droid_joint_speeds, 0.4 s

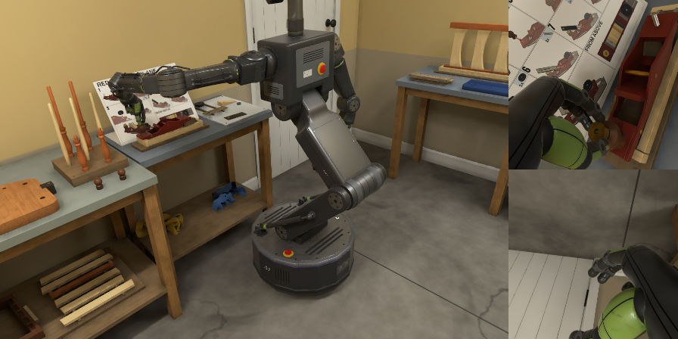R joints -11 26 -69 50 -68 -64 -11, 181 -361 435, 81 -59 4, 15 13 -98, 70, tips 15 5 124, 24 89 125, 6 90 126, -10 40 66, -22 39 60. L joints 104 83 -111 75 124 -62 -57, 448 518 878, -2 -1 -100, -77 64 1, 16, tips 16 -31 124, 25 -63 125, 5 -62 126, -10 -43 56, -22 -42 51. Torso joints 343. Base. Camera -1033 1173 1443, 67 -57 -48, -68 -73 -7

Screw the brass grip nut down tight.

[0.00, 0.00, 0.00, 0.00, 0.00, 0.00, 0.00, 0.28, 0.000, 0.000, 0.000, 0.000, 0.000, 0.000, 0.000, 0.000, 0.000, 0.000, 0.000, 0.000, 0.000, 0.000, 0.000, -0.02, -0.04, 0.01, -0.07, 0.06, -0.08, -0.12, 0.98, 0.000, 0.000, 0.000, 0.000, 0.000, 0.000, 0.000, 0.000, 0.000, 0.000, 0.000, 0.000, 0.000, 0.000, 0.000, 0.000, 0.000, 0.000, 0.000]
